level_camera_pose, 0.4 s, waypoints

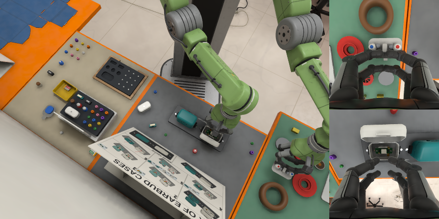R 204 788 233, 0 100 -1, -85 1 53, 18, tips 18 -17 146, 18 17 146, -18 16 147, -18 -17 147. L 433 789 88, -16 95 -26, -85 0 52, 4, tips 19 11 131, 18 -9 132, -18 -6 130, -18 6 130. Base. Camera 853, 0 94 35, 100 0 0
R551697308500600499415501553018t500500500i500500500m500500500r500500500 L608697272484595474415500552004t500500500i500500500m500500500r500500500 B500500500

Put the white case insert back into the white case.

R551697308500600499415501553017t500501500 L608697272484595474415500552000t500496498i502507495m500503498r500497498 B500500499
